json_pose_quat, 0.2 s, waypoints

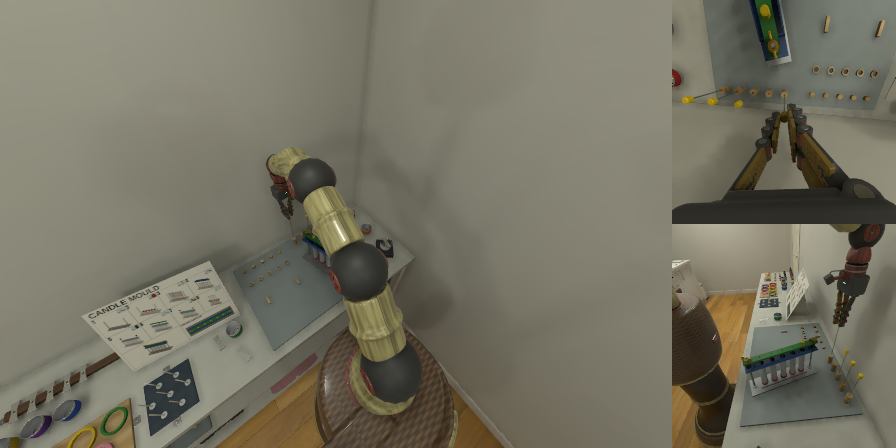R 776 -122 266, 0 0 -100, -13 99 0, 12. Base. Camera 45 143 1057, 52 -39 -76, -60 -80 0
{"arm": {"position": [0.776, -0.122, 0.266], "rotation": [0.000, 0.063, -0.998, 0.001], "gripper": 0.012}, "base": [0.000, 0.000, 0.000]}

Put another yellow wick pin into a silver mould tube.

{"arm": {"position": [0.762, -0.124, 0.346], "rotation": [0.001, 0.063, -0.998, 0.001], "gripper": 0.008}}
